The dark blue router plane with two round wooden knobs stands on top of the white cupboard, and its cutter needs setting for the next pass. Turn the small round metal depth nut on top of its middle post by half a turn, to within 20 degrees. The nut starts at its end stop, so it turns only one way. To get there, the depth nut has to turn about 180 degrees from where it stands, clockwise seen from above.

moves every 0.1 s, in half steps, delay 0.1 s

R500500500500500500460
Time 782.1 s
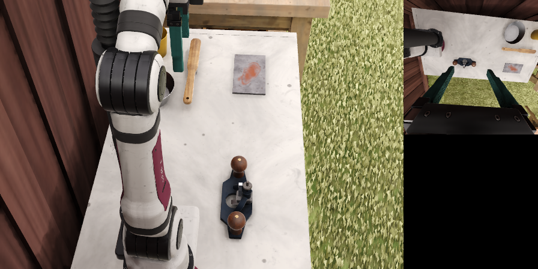C549 R487642425500600500508500600080

R504508498500498500460
R513520496500496500460
R525538492500492500467
R534554488500488500500
R543568483500484500500
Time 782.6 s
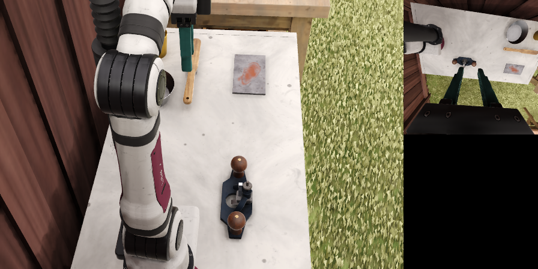C549 R490648424500600500503500600030

R551580482500482500500
R556588482499480498500
R557590481501480497500
R555592480501480497500
R551592482501480497500
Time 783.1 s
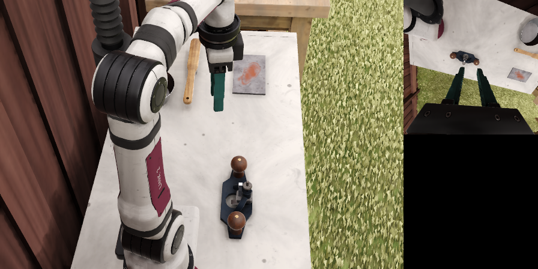C549 R503669419499600500487500599030

R548594483499480498500
R546594484499480498500
R542596486501480497500
R539598488501480497500
R531594490501482497500
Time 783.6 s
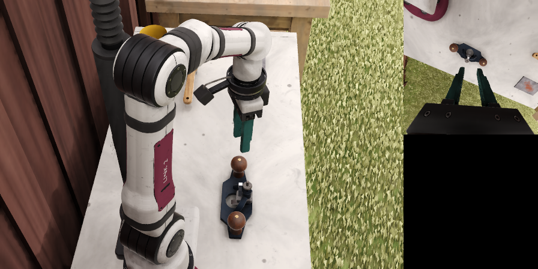C549 R516697414499600500468500595030

R521584492501484497500
R513566496501486497500
R508552498501490497500
R504536500502492499500
R502524499
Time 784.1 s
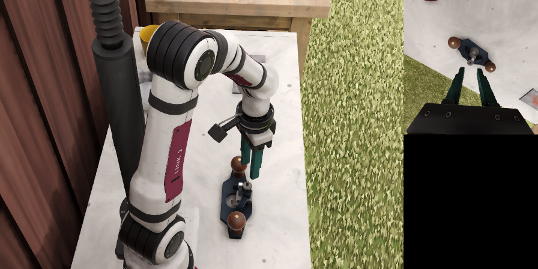C549 R519713413500600500457500590030

R500514500500498500500
hold
hold
R500504500
R499520498
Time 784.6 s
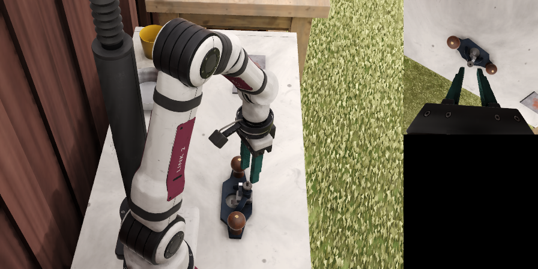C549 R519715413500600500457500590030

R501536497500498500500
R501542497
R499542498
R500534500
R500524500
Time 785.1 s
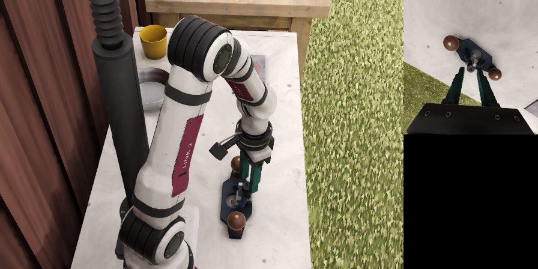C549 R519725413499600500456500590030

R500516500
R500510500
hold
hold
R500500500500500500485
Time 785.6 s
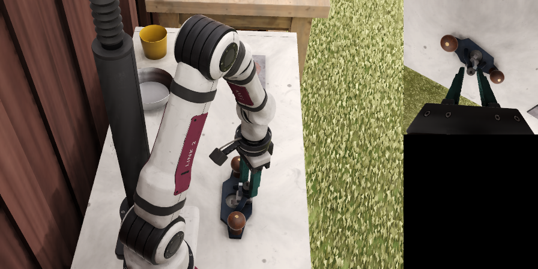C549 R519728413500600500456500590030

hold
hold
hold
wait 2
R500500500499532498490
R500500500499566498500
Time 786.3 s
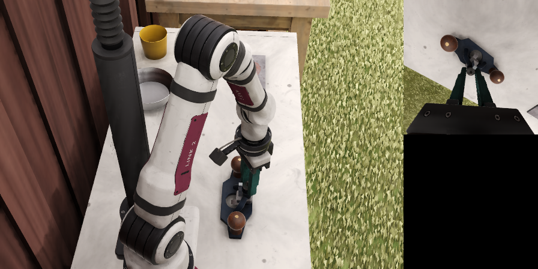C549 R519728413500600500457500590021

R501500497500590500500
R501500497500602500500
R499500498500598500500
R499500498500586500500
R499500498500558500500
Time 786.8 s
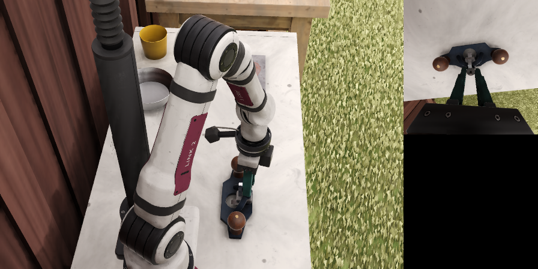C549 R519728412500600500543500590020

R499500498500534500515
R500500500500514500510
R500500500500504500500
hold
R500500500500494500500
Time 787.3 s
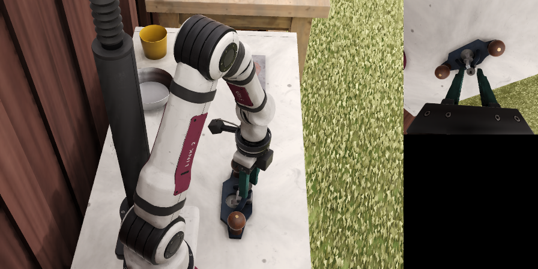C549 R519728412500600500556500583030

R500500500500458500500
R501500502500418500500
R501500502500394500500
R499500503500392500500
R499500503500402500500
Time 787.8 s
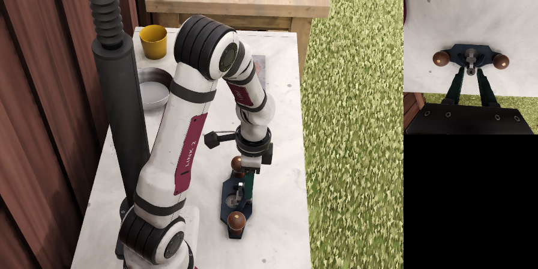C549 R519728412500600500492500600030

R499500503500420500500
R501500502500452500500
hold
hold
R500500500500500500485
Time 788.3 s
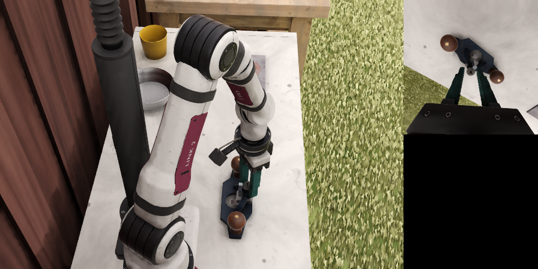C549 R519728413500600500456500590030

hold
hold
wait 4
R500500500500500500490
hold
hold
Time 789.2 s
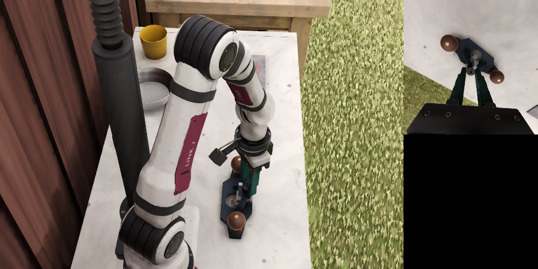C549 R519728413500600500455500590021

hold
hold
R500500500500506500500
R500500500500532500500
R499500498500564500500
R501500497500590500500
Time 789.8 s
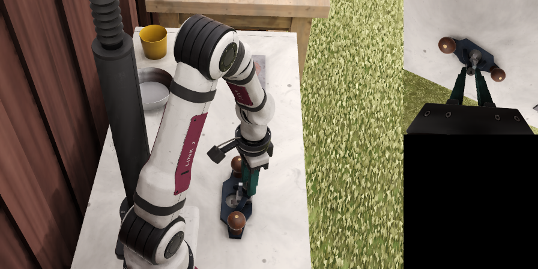C549 R519728413500600500477500597020

R501500497500602500500
R499500498500598500500
R499500498500584500500
R499500498500558500500
R499500498500534500515
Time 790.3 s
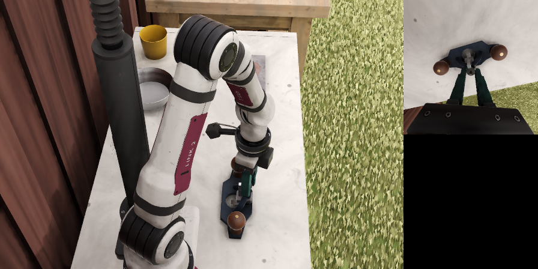C549 R519728412500600500550500586020

R499500498500516500510
hold
hold
R501500502500492500500
R501500502500458500500
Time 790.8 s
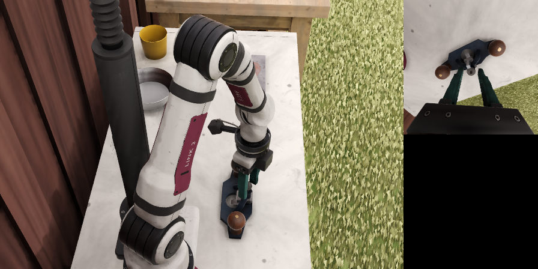C549 R519728412500600500555500584030

R501500502500418500500
R501500502500396500500
R501500502500392500500
R499500503500402500500
R499500503500420500500
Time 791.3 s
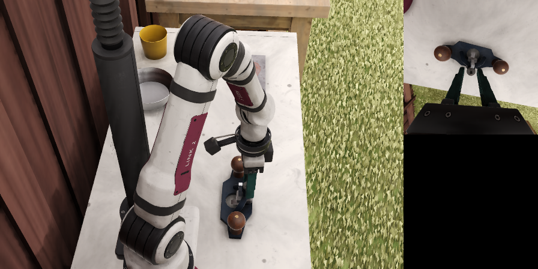C549 R519728412500600500476500597030

R499500503500452500500
hold
hold
R500498500500500500485
hold
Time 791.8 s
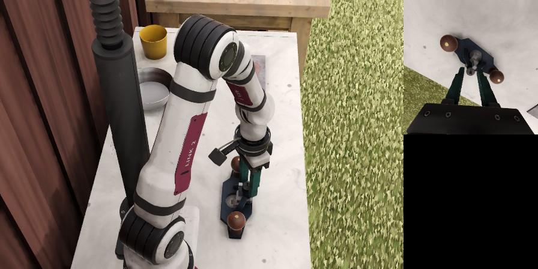C549 R519728413500600500456500590030

hold
hold
hold
hold
hold
hold
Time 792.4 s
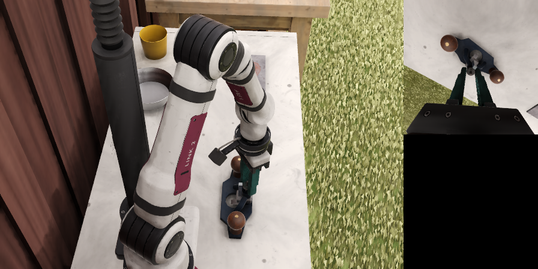C549 R519728413500600500456500590021

hold
hold
R500500500500500500490
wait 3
R500500500500506500500
R502500499500532500500
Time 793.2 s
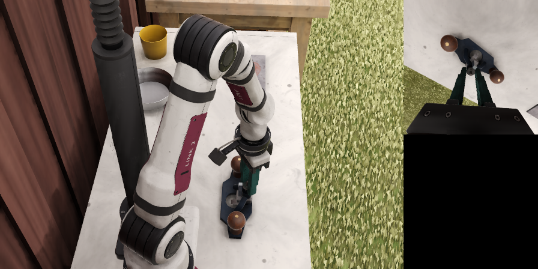C549 R519728413500600500456500590020

R501500497500562500500
R501500497500588500500
R501500497500602500500
R501500497500600500500
R499500498500586500500
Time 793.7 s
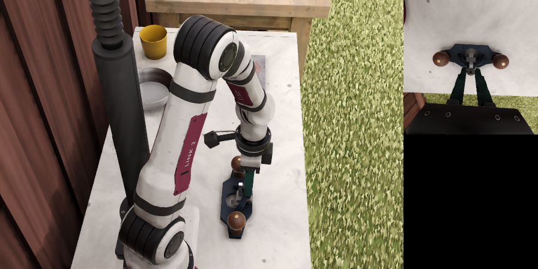C549 R519728412500600500529500596020

R499500498500558500500
R499500498500534500500
hold
R499500498500504500500
hold
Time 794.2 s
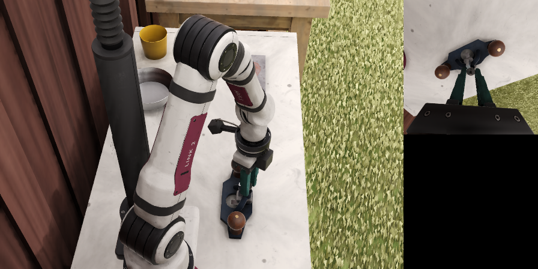C549 R519728412500600500556500583020

hold
R500500500500500500515
R500500500500500500512
hold
hold
R500498500
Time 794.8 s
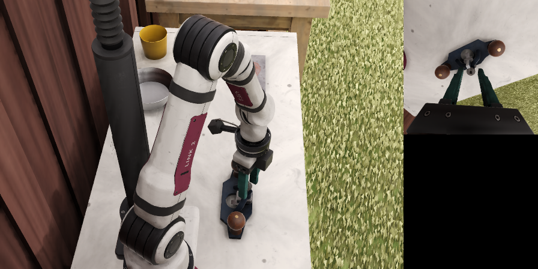C549 R519728412500600500556500583032

R500488500
R500472500
R500448500
R500428500
R500414500
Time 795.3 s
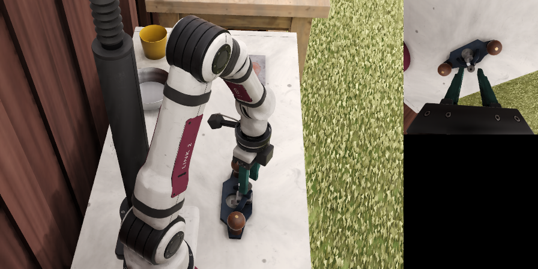C549 R519720412500600500556500583032

R501410502
R500420500
R500436500
R500458500
R500474500
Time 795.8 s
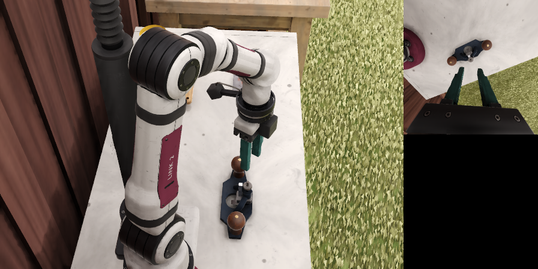C549 R519701412501600501556499583032

hold
R500496500
hold
hold
hold
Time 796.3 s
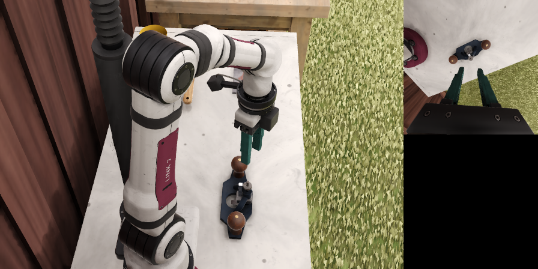C549 R519698412500600500556500583032

hold
hold
hold
hold
hold
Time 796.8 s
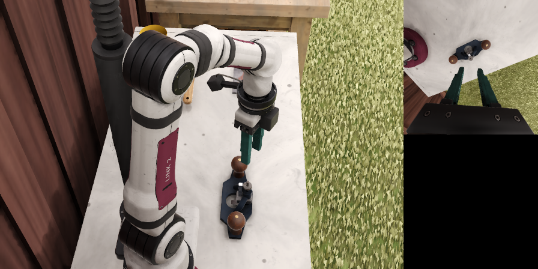C549 R519698412500600500556500583032

done
